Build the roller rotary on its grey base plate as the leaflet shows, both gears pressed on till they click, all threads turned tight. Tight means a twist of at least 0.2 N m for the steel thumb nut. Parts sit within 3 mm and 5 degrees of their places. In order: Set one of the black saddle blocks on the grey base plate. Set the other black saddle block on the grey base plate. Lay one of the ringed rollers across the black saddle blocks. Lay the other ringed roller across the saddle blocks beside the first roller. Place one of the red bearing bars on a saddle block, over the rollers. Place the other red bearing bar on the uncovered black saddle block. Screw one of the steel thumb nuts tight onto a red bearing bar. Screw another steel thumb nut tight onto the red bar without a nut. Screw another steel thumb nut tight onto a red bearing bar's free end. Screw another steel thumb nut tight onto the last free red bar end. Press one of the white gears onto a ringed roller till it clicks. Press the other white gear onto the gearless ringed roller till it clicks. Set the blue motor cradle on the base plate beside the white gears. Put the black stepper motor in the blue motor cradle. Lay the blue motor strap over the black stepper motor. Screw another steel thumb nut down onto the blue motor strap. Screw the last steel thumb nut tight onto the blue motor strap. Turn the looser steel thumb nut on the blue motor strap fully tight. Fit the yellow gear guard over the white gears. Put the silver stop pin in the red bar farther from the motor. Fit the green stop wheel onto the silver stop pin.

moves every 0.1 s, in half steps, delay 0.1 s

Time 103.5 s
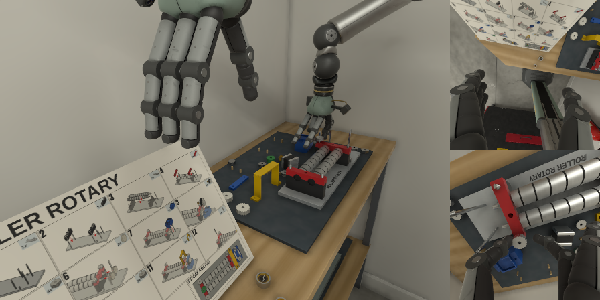C525 R575590454499600500420499440032t500473645i523600631m500522646r477600631e637480463 L496519319500600500555500583126t500576645i523426647m500426647r477426647e496428247

R546498521i500503497
R520498538t500502500r500504497
R486500538r500503498
R470498541
R468498544t500499500m500495499
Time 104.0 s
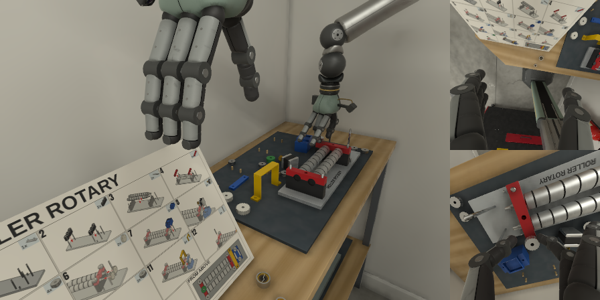C525 R576590461499600499420499439035t500477645i523600631m500529648r477603629e639479462 L496519318500600500555500584126t500576645i523426647m500426647r477426647e496428247

R463500514m500491498
R456500476m500494499
R484498459m500499500
R519496458
R534496455
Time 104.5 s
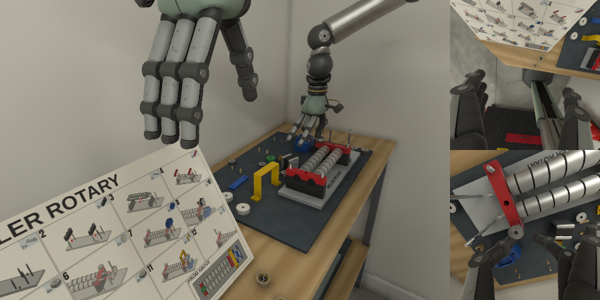C525 R570590460500600500420500440029t500474645i523600631m500521646r477601630e633481463 L495519319500600500555500583126t500576645i523426647m500426647r477426647e496428247

R532498451t500504499e518494501
R537498484t500507499
R543498522t500504499
R520498538
R487498541
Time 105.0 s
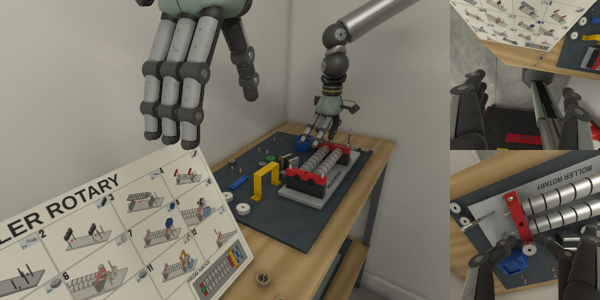C525 R580590457500600500420500440027t500477645i523600631m500522646r477601630e641479462 L496519318500600500555500583126t500576645i523426647m500426647r477426647e496428247

R470498541
R468500544t500499500
R464500512m500491498
R457498474m500495499
R484496459m500499500
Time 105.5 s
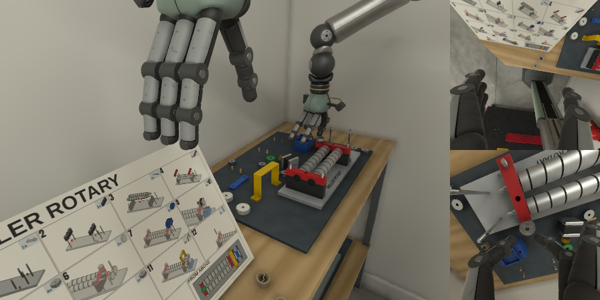C525 R571590463500600499420499440028t500476645i523600631m500522646r477601630e636480463 L496519319500600500555500583126t500576645i523426647m500426647r477426647e496428247

R519498458
R534498455
R534498451t500504499
R538498482t500507499e528492499
R543498522e535486499
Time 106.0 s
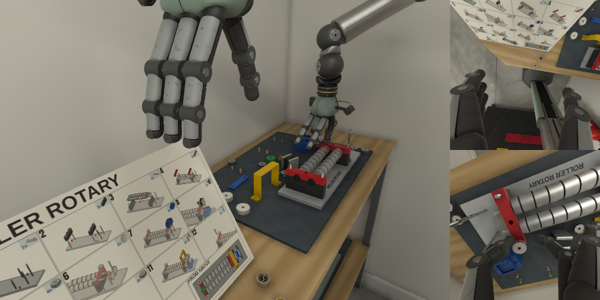C525 R577590454500600500420500440029t500475645i523600631m500522647r477601630e639480462 L496519319500600500555500583126t500576645i523426647m500426647r477426647e496428247

R515498538t500502500
R488500539
R470500541t500499500
R474500547m500495499
R490500531m500492498
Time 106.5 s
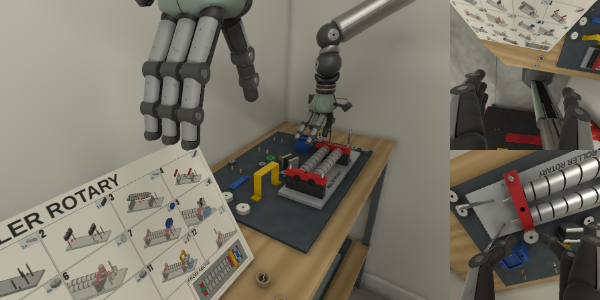C525 R575590464500600500420499440031t500477645i523600631m500526647r477601630e638479463 L495519318500600500555500583126t500576645i523426647m500426647r477426647e496428247

R499498511m500495499
R503496499m500499500
hold
hold
hold
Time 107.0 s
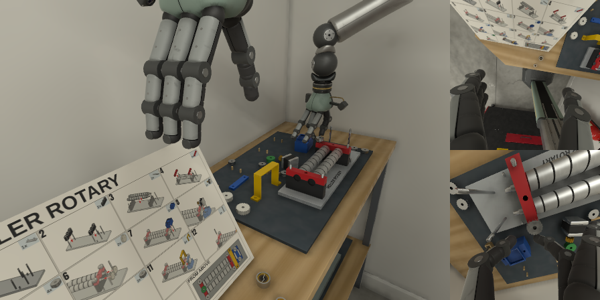C525 R575590466499600500420499440028t500476645i523600631m500522647r477601630e637479463 L496519319500600500555500583126t500576645i523426647m500426647r477426647e496428247

R498500499
R499500497
hold
hold
hold
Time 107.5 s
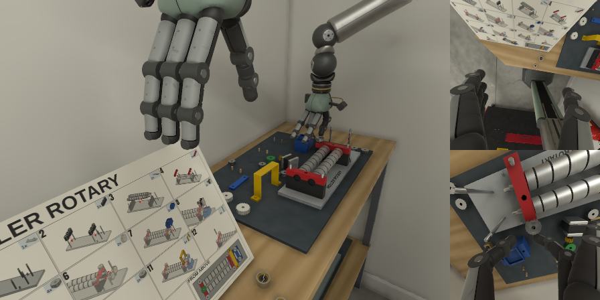C525 R574590466500600500420499440028t500476645i523600631m500522647r477601630e637479463 L496519319500600500555500583126t500576645i523426647m500426647r477426647e496428247

hold
R475498479
R457498462
R480498457
R518498460
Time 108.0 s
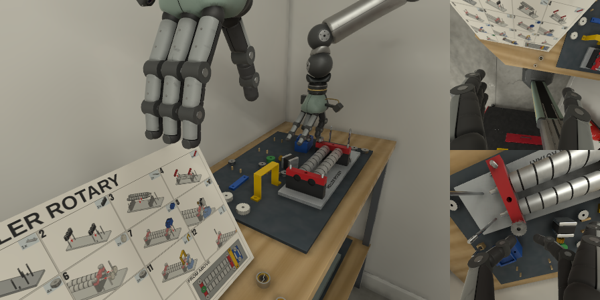C525 R569590461499600500420499440028t500476645i523600631m500522647r477601630e633480463 L496519319500600500555500583126t500576645i523426647m500426647r477426647e496428247

R536498456t500501500
R537500450
R539498478t500508499
R545496518t500507499
R518498538t500502500e513490501
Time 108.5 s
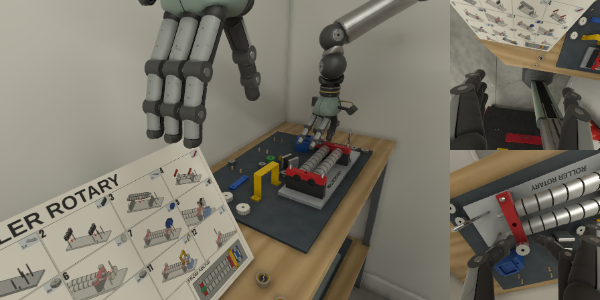C525 R578590455500600500420500440029t500476645i523600631m500522647r477601630e639480462 L496519318500600500555500583126t500576645i523426647m500426647r477426647e496428247

R482500540e477494503
R470500541t500499500
R471500543
R464500512m500493499
R457498474m500496499
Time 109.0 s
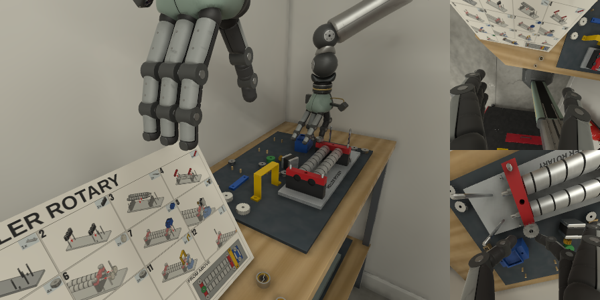C525 R573590465500600499420499440030t500477645i523600631m500524647r477601630e637479463 L495520319500600500555500583126t500576645i523426647m500426647r477426647e496428247

R484496459m500499500
R517496457
R534498455
R534498451
R538498480t500508498
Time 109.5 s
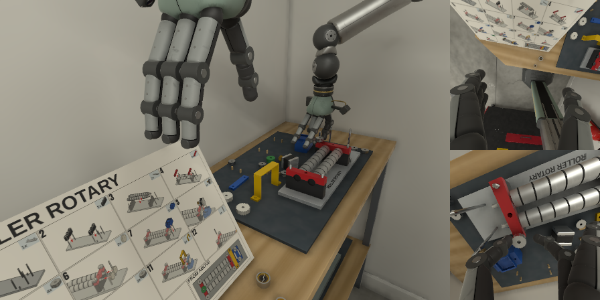C525 R574590455500600500420500440034t500471646i523600631m500522647r477601630e636480463 L496519319500600500555500583126t500576645i523426647m500426647r477426647e496428247

R544498520
R518498538t500502500
R485498540
R470500541e466496504
R468500544m500495499
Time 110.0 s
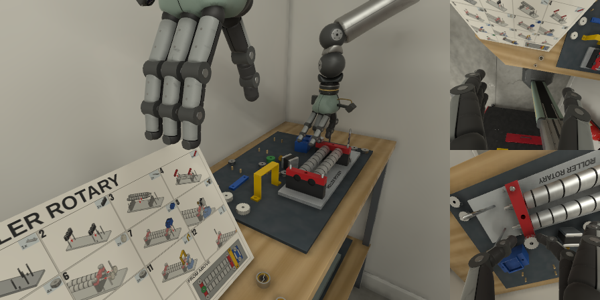C525 R577590460499600499420499439033t500477645i523600631m500528648r477601630e641480462 L496519318500600500555500584126t500576645i523426647m500426647r477426647e496428247

R463500514m500492498
R457498474m500496499
R485496457m500499500
R519496458
R534498455
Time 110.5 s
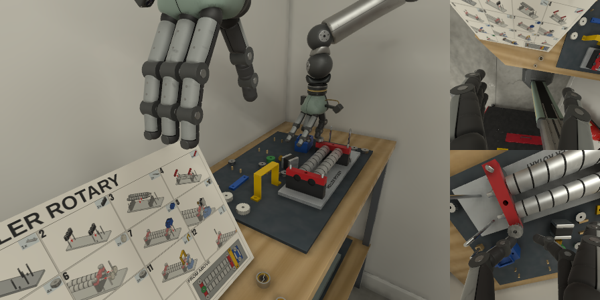C525 R570590460499600500420500440029t500475646i523600631m500521647r477601630e633480463 L495519319500600500555500583126t500576645i523426647m500426647r477426647e496428247

R533498450t500504499
R538498480t500507498
R544498520
R518498538t500502499
R483498539
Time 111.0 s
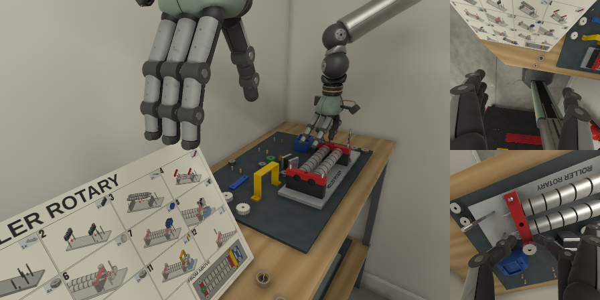C525 R580590457500600500420500440027t500477645i523600631m500522647r477601630e642480462 L496519318500600500555500583126t500576645i523426647m500426647r477426647e496428247

R470500541t500499500
R468500544m500496499
R464500512m500493498e458500502
R456498476e456502501
R484496459m500499499e479502500
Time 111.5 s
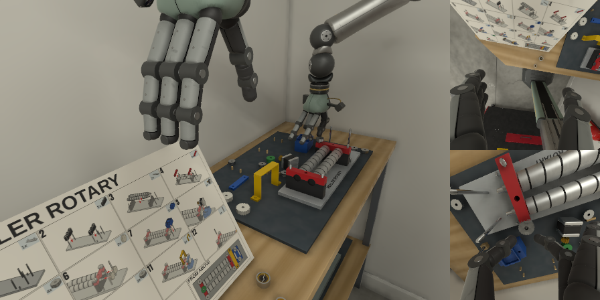C525 R570590463500600499420499440028t500476645i523600631m500522647r477601630e635480463 L496519319500600500555500583126t500576645i523426647m500426647r477426647e496428247

R520496456e512502500
R534498455m500501500e525498500
R534500451t500505499
R538496482t500508499
R544498520
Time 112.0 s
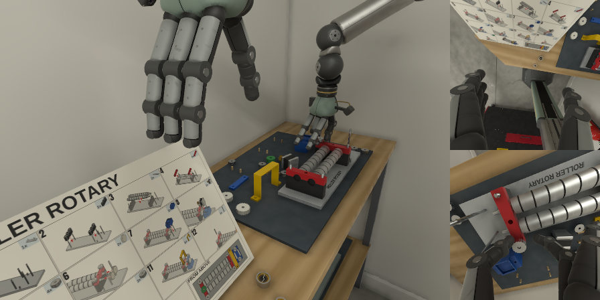C525 R577590454499600500420499440029t500475645i523601631m500522646r477601630e639480463 L496519319500600500555500583126t500576645i523426647m500426647r477426647e496428247

R518500538t500502500
R485500540
R470498541t500499500
R468498544m500496500
R463500514m500492499
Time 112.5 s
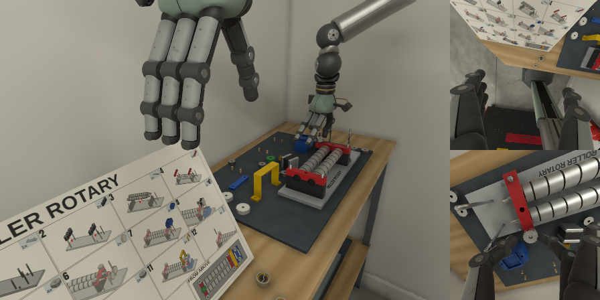C525 R575590463499600499420499440033t500477645i523601631m500527647r477601630e639480462 L496519318500600500555500584126t500576645i523426647m500426647r477426647e496428247

R457498474
R485496457m500499500
R519496458
R533498457e522492501
R534500448
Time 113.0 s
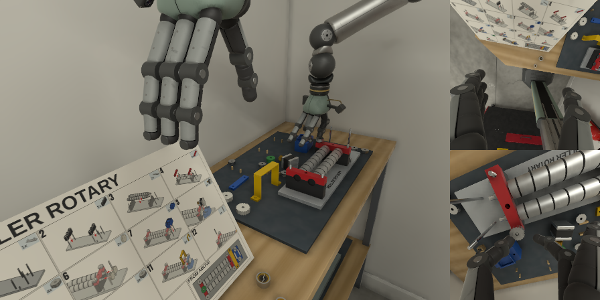C525 R571590459500600500420500440033t500471646i523601631m500522647r477601630e635481463 L496519319500600500555500583126t500576645i523426647m500426647r477426647e496428247

R521498475t500508499
R513498514t500507499
R500498530t500503499
R490496526t500500499
R490496513t500499500
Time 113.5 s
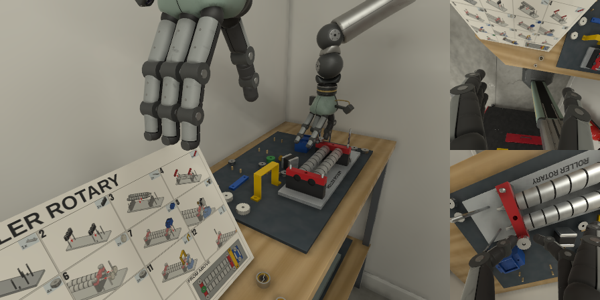C525 R574590458500600500420500440027t500477645i523601631m500522647r477601630e637480463 L496519318500600500555500583126t500576645i523426647m500426647r477426647e496428247

hold
hold
hold
hold
hold
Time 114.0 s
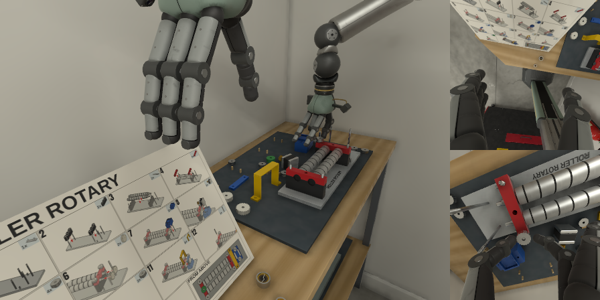C525 R574589459500600500420499440028t500476645i523601631m500522647r477601630e637480463 L496519319500600500555500583126t500576645i523426647m500426647r477426647e496428247

R503500499
hold
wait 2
R503496499
R503496499500502500500t500502500i500502498m500498500
Rt500505500m500495500
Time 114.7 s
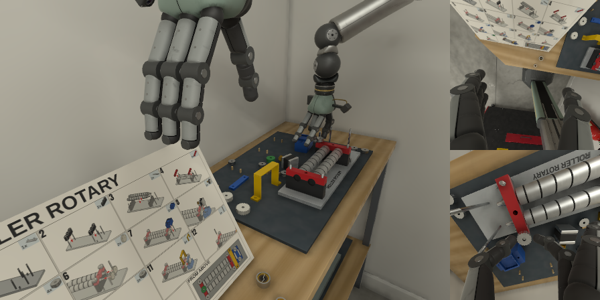C525 R574589459500600500420499440028t500476645i523601631m500522647r477601630e637480463 L496519319500600500555500583126t500576645i523426647m500426647r477426647e496428247

hold
Rt500505500m500495500
Rt500508497i500502498m500488495r500501499
Rt500523489i500499500m500466481r500498501
Rt500536478i500497503m500450462r500495504
Rt500538475i500495504m500448457r500493505
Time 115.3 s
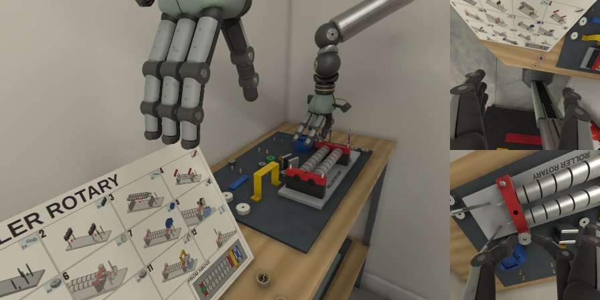C525 R574589459500600500420499441019t500480645i523599632m500517646r477600631e638480463 L496519319500600500555500583126t500576645i523426647m500426647r477426647e496428247

R504502497500502500500t500532480i500495504m500454463r500495504
R505504498500516500500t500531480i500495504m500454463r500497502
R505504498500532500500i500495503m500454461r500499501
R505504498500538500500t500532479r500499501
R505504498500540500500i500497502r500498501
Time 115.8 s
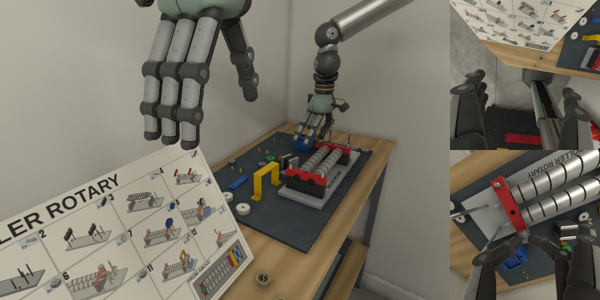C525 R574589459499600500413499450009t500486642i523591638m500512644r477590639e638480463 L496519319500600500555500583126t500576645i523426647m500426647r477426647e496428247

R505504498498540499500i500494503
R505504498498540499500
R506504497500540500500
R506504497500540500500i500495502
R505504496500540500500i500495502
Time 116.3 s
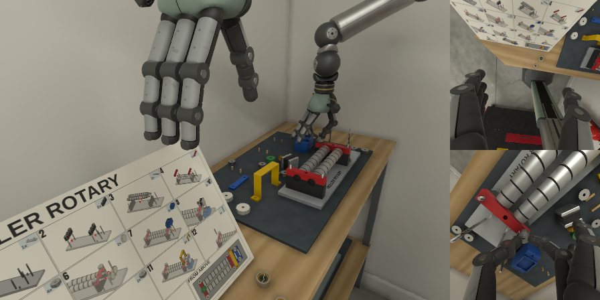C525 R574589459499600500401499484009t500486642i523584642m500512644r477584643e639481462 L496519319500600500555500583126t500576645i523426647m500426647r477426647e496428247

R505504496498542499500e493500501
R505504496498542499500
R505504496500540500500
R501498498500500500500
hold
